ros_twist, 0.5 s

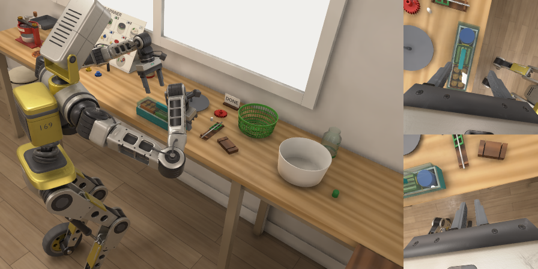R 436 -229 154, 35 10 -93, 29 -96 0, 18. L 447 43 193, 10 -34 -93, -96 -29 0, 80. Base. Camera -325 -1254 1081, 51 62 -60, 81 -59 8

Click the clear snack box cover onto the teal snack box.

right_twist: {linear: {x: 0.000, y: 0.000, z: 0.000}, angular: {x: 0.00, y: 0.00, z: 0.00}}
right_gripper: {position: 0.018}
left_twist: {linear: {x: -0.017, y: 0.007, z: 0.016}, angular: {x: 0.00, y: 0.00, z: 0.00}}
left_gripper: {position: 0.080}
cmd_vel: {linear: {x: 0.000, y: 0.000}, angular: {z: 0.000}}
